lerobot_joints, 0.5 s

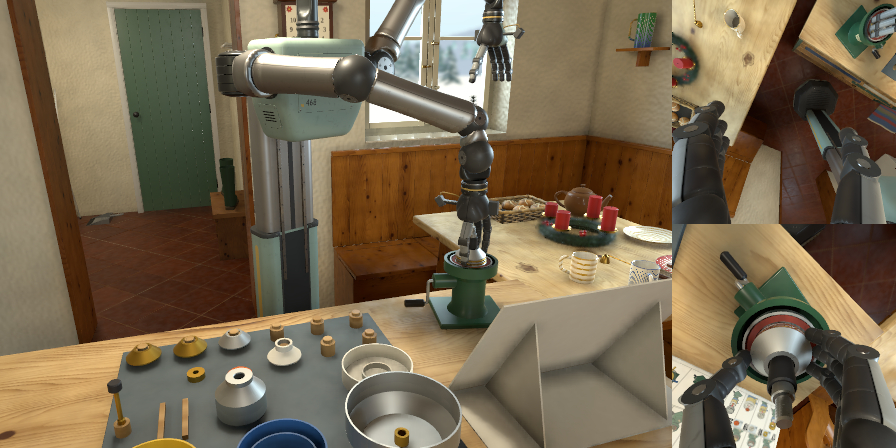R joints 91 -12 -119 52 -64 19 50, 588 82 171, 0 4 -100, -32 95 3, 69, tips 0 -47 145, 23 32 147, 0 40 147, -23 33 147. L joints 9 140 6 115 -78 52 -150, 364 430 566, 0 0 -100, 0 -100 0, 126, tips 0 76 145, 23 -74 147, 0 -74 147, -23 -74 147. Torso joints 923. Base. Camera 1231 -857 607, -74 60 -31, 63 77 -2
{"right_j1.pos": 90.8, "right_j2.pos": -12.1, "right_j3.pos": -119.2, "right_j4.pos": 52.2, "right_j5.pos": -64.3, "right_j6.pos": 18.7, "right_j7.pos": 49.9, "right_grip.pos": 55, "right_thumb_x.pos": 0.0, "right_thumb_y.pos": -46.7, "right_thumb_z.pos": 145.1, "right_index_x.pos": 23.0, "right_index_y.pos": 32.0, "right_index_z.pos": 146.9, "right_middle_x.pos": 0.0, "right_middle_y.pos": 40.3, "right_middle_z.pos": 146.9, "right_ring_x.pos": -23.0, "right_ring_y.pos": 32.8, "right_ring_z.pos": 147.0, "left_j1.pos": 8.9, "left_j2.pos": 140.4, "left_j3.pos": 6.2, "left_j4.pos": 115.2, "left_j5.pos": -78.4, "left_j6.pos": 51.6, "left_j7.pos": -150.4, "left_grip.pos": 100, "left_thumb_x.pos": 0.0, "left_thumb_y.pos": 75.7, "left_thumb_z.pos": 144.9, "left_index_x.pos": 23.0, "left_index_y.pos": -74.0, "left_index_z.pos": 146.6, "left_middle_x.pos": 0.0, "left_middle_y.pos": -74.0, "left_middle_z.pos": 146.5, "left_ring_x.pos": -23.0, "left_ring_y.pos": -74.0, "left_ring_z.pos": 146.5, "t1.pos": 922.9, "forward.pos": 0.0, "left.pos": 0.0, "turn_left.pos": 0.0}

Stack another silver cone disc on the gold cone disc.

{"right_j1.pos": 90.8, "right_j2.pos": -12.3, "right_j3.pos": -119.3, "right_j4.pos": 51.9, "right_j5.pos": -64.3, "right_j6.pos": 18.9, "right_j7.pos": 49.8, "right_grip.pos": 55, "right_thumb_x.pos": 0.0, "right_thumb_y.pos": -47.7, "right_thumb_z.pos": 145.1, "right_index_x.pos": 23.0, "right_index_y.pos": 33.0, "right_index_z.pos": 147.0, "right_middle_x.pos": 0.0, "right_middle_y.pos": 41.3, "right_middle_z.pos": 146.9, "right_ring_x.pos": -23.0, "right_ring_y.pos": 33.8, "right_ring_z.pos": 146.9, "left_j1.pos": 8.9, "left_j2.pos": 140.4, "left_j3.pos": 6.2, "left_j4.pos": 115.2, "left_j5.pos": -78.4, "left_j6.pos": 51.6, "left_j7.pos": -150.4, "left_grip.pos": 100, "left_thumb_x.pos": 0.0, "left_thumb_y.pos": 75.7, "left_thumb_z.pos": 144.9, "left_index_x.pos": 23.0, "left_index_y.pos": -74.0, "left_index_z.pos": 146.5, "left_middle_x.pos": 0.0, "left_middle_y.pos": -74.0, "left_middle_z.pos": 146.5, "left_ring_x.pos": -23.0, "left_ring_y.pos": -74.0, "left_ring_z.pos": 146.5, "t1.pos": 922.9, "forward.pos": 0.1, "left.pos": 0.1, "turn_left.pos": 0.0}
